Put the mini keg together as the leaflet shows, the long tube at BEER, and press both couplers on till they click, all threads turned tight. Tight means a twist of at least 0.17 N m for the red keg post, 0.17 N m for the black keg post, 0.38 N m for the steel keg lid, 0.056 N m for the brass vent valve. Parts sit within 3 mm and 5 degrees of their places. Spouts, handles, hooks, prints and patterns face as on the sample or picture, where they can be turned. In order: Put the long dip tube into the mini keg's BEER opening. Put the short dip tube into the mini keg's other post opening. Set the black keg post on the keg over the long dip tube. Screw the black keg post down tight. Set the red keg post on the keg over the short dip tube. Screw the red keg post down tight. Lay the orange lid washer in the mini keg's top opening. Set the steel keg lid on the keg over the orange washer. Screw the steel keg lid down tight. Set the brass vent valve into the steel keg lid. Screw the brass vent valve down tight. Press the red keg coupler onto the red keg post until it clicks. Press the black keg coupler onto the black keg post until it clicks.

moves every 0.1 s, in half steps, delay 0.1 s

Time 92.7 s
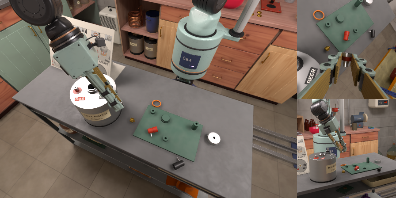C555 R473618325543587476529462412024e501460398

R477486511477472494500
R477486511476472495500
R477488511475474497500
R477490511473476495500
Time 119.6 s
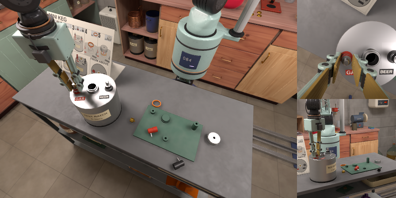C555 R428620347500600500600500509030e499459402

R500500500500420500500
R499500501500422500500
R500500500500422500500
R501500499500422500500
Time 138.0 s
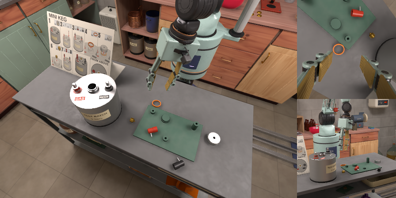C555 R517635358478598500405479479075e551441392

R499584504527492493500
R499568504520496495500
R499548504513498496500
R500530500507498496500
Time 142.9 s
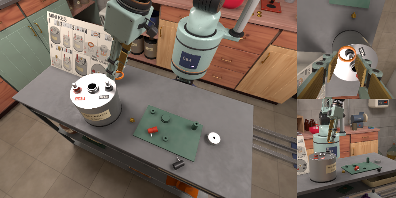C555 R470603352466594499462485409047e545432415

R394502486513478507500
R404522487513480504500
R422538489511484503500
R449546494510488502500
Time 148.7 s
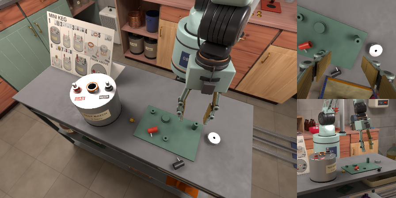C555 R553633317503598483599495488082e563444383

R574528476511466503500
R575528477511466503500
R574532479511468503500
R568536478510470504500
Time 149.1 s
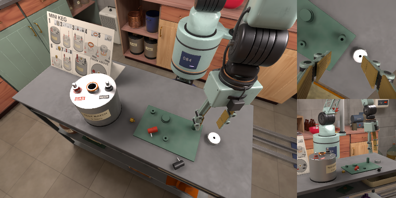C555 R569639312502600493599499513082e573450372

R561538483508476503500
R545538487507482502500
R527532491504488501500
R513524496503494500500
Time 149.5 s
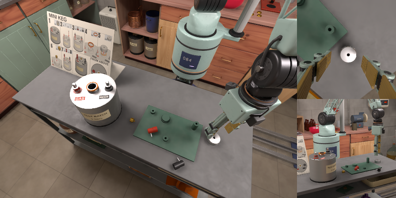C555 R579647309500600499596501527082e580456364

R504514501
hold
hold
hold
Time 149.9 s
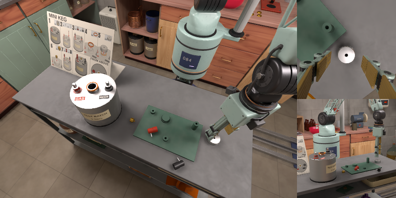C555 R580649309500600500596500529082e581459361

R499508499
R499518499
R501534499
R501544499
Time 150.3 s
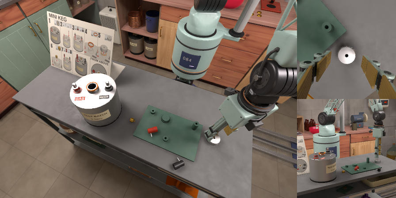C555 R580653309500600500596500529082e581461358

R500546500
R500538500
R501526501
R500516500
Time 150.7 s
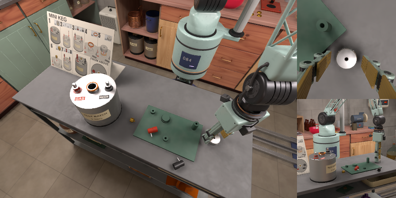C555 R580662309500600500596500529082e581467352

R500508500
R500504500
hold
hold
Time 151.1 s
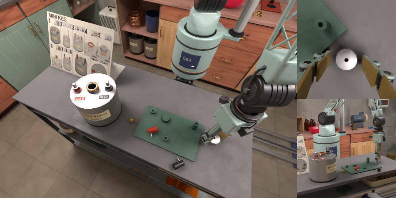C555 R580663309500600500596500529082e581468351

hold
R500500500500500500464
hold
hold
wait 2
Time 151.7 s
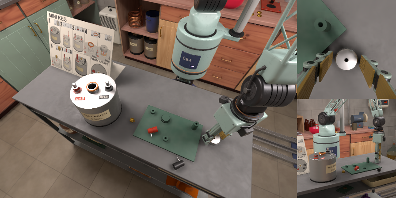C555 R580663309500600500596500529066e581468351

hold
hold
hold
R500494500
R500482500499500499500
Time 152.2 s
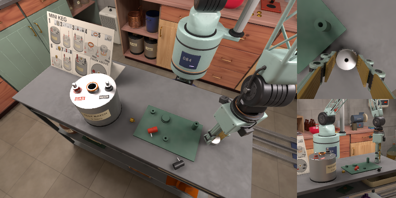C555 R580663309500600500596500529055e581468351

R494458503497498500500
R486434505494492500500
R467422509494488500500
R445424515496484501500
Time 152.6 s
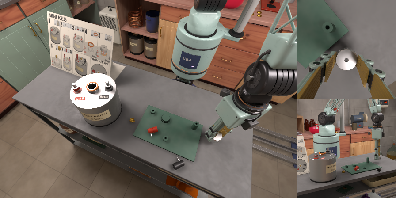C555 R578652309500600496595501532055e580461358

R426432521499482501500
R415442524500482503500
R410452525501480504500
R408460525504478504500
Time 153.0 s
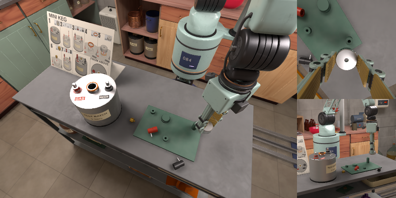C555 R559637315501600494588502547055e568448375

R405462528504476504500
R403464527503474506500
R402466528503472506500
R402468528504470507500
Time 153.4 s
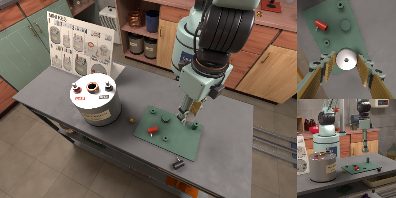C555 R541630320501600495579503561055e559445382

R402468528506470506500
R403466527503468506500
R403468527503468506500
R402466528503468506500
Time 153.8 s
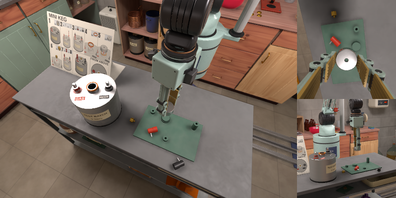C555 R517621327500600496559503580055e547441393

R402466528503468506500
R403466527503466506500
R403468527503468506500
R402468528503468506500
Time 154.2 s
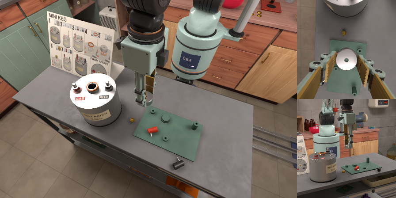C555 R496614333500600497538503593055e539440401

R402466528503468506500
R401466527500470506500
R401468527501474507500
R402470528501474507500
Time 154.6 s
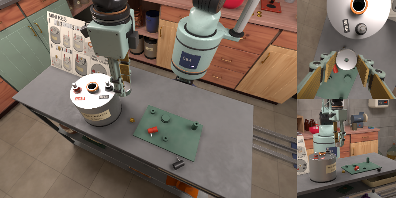C555 R478607339499600496518504598055e533440406

R401476527501476507500
R399482528501480507500
R403498527501482504500
R415518524503484503500
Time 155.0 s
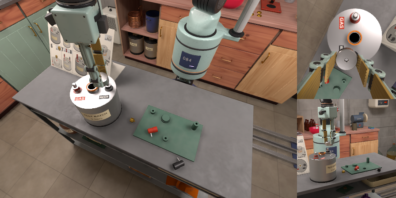C555 R454602346498600496499504600055e522442411

R436536517504488501500
R464546509506492500500
R486542503506494500500
R497532500506496500500
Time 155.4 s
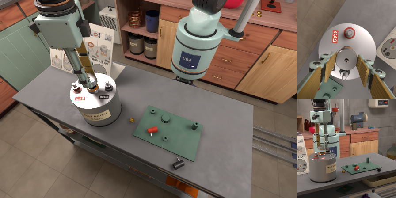C555 R445611348500600499491501600055e512448407

R501516499
R501506499500500500500
hold
hold
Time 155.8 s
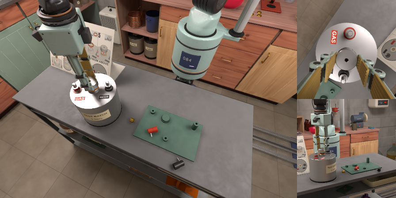C555 R445613348500600500491500600055e511449406

R500502500
hold
R500506500
R500508500
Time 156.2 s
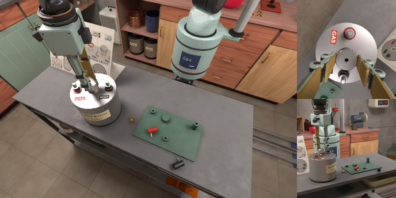C555 R445614348500600500491500600055e511450405

R500512500
R500510500
R500510500
R500510500
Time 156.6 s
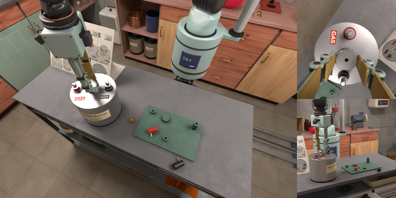C555 R445616348500600500491500600055e510451404

R500512500
R501510501
R500508500
hold
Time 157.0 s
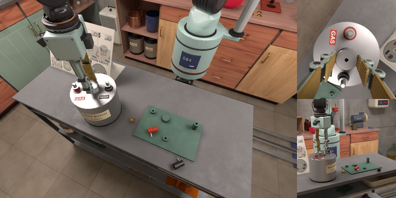C555 R445618348500600500491500600055e509452404

hold
R500502500500512500500
R500502500500526500500
R500500500500548500500
R500500500500570500500
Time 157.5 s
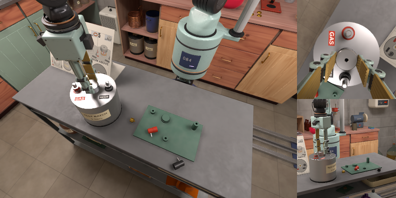C555 R445618348500600500505500600055e509451404

R499500501500578500500
R499500501500580500500
R500500500500580500500
R500500500500580500500
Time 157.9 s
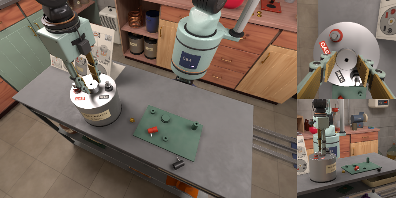C555 R445618348500600500560500580055e509452404

R499500501500580500500
R499500501500580500500
R499500501500580500500
R501500501500580500500
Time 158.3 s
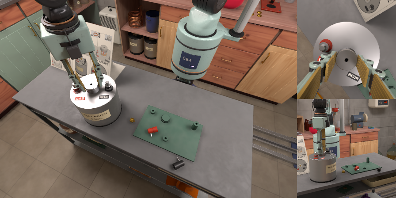C555 R445618348500600500593500538055e509452404

R501500501500580500500
R500500503500580500500
R500500503500580500500
R500500503500578500500
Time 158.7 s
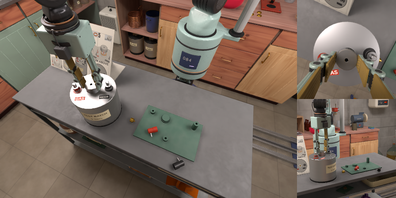C555 R444618348500600500595500470055e509452404

R501500501500580500500
R501500501500580500500
R501500501500580500500
R501500501500580500500
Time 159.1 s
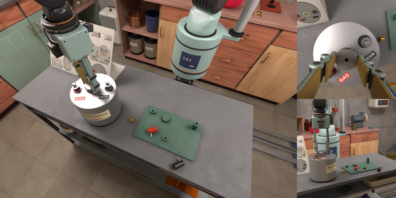C555 R444618348500600500561500421055e509452404

R501500501500580500500
R501500501500580500500
R501500501500580500500
R501500501500580500500
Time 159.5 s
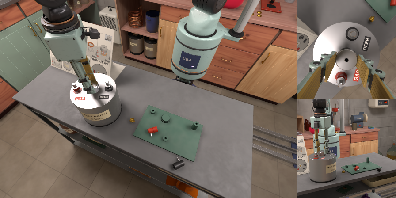C555 R444618348500600500512500401055e509452404

R501500501500580500500
R501500501500580500500
R501500501500580500500
R501500501500580500500
